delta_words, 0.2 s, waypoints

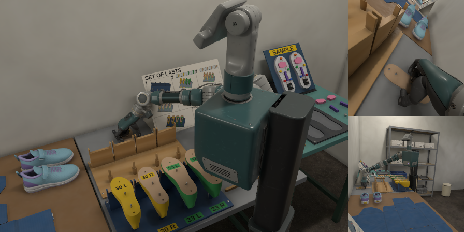R -238 893 1207, 0 100 0, -93 0 -37, 32, tips 16 15 108, 16 79 109, 6 44 75, -10 40 66, -21 39 59. Base. Camera 880, -1 53 85, 100 3 0

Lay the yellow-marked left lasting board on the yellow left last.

R right 1 down 4 tipaway 0 close 5t500504499i500496499m500499499r500500500l500500499 B500500500
